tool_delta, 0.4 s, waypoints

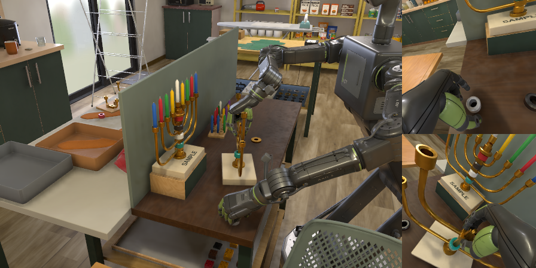R 141 552 1120, 1 99 -16, -100 1 1, 16, tips 15 30 124, 24 60 125, 7 60 126, -10 43 56, -22 41 51. L 102 688 828, -1 93 38, 100 0 3, 37, tips 15 -11 124, 15 -82 126, 6 -43 74, -10 -41 66, -22 -40 59. Base. Camera 1542, 0 45 89, 100 0 0

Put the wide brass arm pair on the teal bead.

R493499536500524500485t502518494i498489496m500492497r500500500l500500500 L500500500500500500501t500501500m500500500r500500500l500500500 B500500500
